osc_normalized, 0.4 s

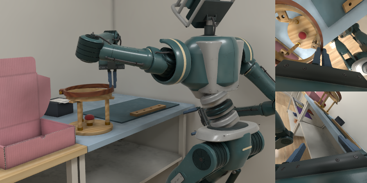R 238 -128 766, 44 88 -19, 62 -14 77, 110. L 314 295 998, -1 -2 -100, -62 -79 2, 7. Base. Camera -899 1139 1240, 76 -62 -18, -63 -78 0

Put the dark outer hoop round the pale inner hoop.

[0.000, 0.000, 0.000, 0.000, 0.000, 0.000, -1.00, 0.001, 0.003, -0.030, 0.000, 0.000, 0.000, 1.00, 0.000, 0.000, 0.000]
